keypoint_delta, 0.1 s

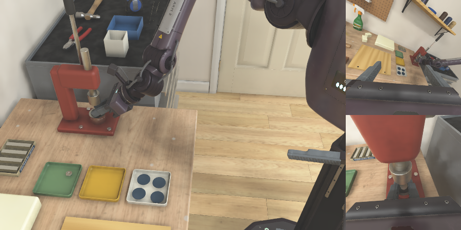R -238 706 794, -80 58 11, 14 0 99, 20. L 175 436 300, -88 27 40, 26 -44 86, 110. Camera 766, 0 68 74, 100 0 0

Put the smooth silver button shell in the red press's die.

R501495499497498497499499506 L502500500500500500500500500
